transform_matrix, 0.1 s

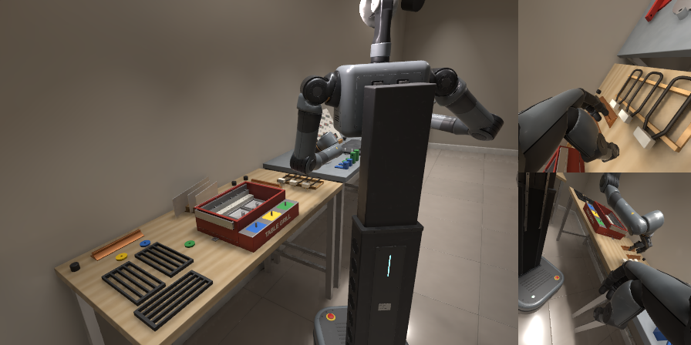R 402 -246 169, 0 1 -100, -8 100 1, 25, tips 17 26 124, 25 68 124, 6 68 124, -13 41 67. L 478 204 129, -8 30 -95, -74 -66 -15, 54, tips 16 -12 124, 27 -82 125, 6 -82 125, -13 -40 66. Base. Camera -1027 431 656, 94 1 -33, -1 -100 -6
right matrix: -0.997 -0.076 -0.003 0.402 -0.076 0.997 0.006 -0.246 0.002 0.006 -1.000 0.169; gripper: 0.025; thumb: 0.017 0.026 0.124; index: 0.025 0.068 0.124; middle: 0.006 0.068 0.124; ring: -0.013 0.041 0.067
left matrix: 0.668 -0.740 -0.082 0.478 -0.690 -0.657 0.304 0.204 -0.279 -0.146 -0.949 0.129; gripper: 0.054; thumb: 0.016 -0.012 0.124; index: 0.027 -0.082 0.125; middle: 0.006 -0.082 0.125; ring: -0.013 -0.040 0.066
base: 0.000 0.000 0.000

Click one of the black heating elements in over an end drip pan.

right matrix: -0.997 -0.076 -0.003 0.402 -0.076 0.997 0.006 -0.246 0.003 0.006 -1.000 0.168; gripper: 0.024; index: 0.026 0.068 0.124
left matrix: 0.759 -0.636 -0.137 0.484 -0.580 -0.757 0.301 0.196 -0.295 -0.149 -0.944 0.116; index: 0.026 -0.082 0.125
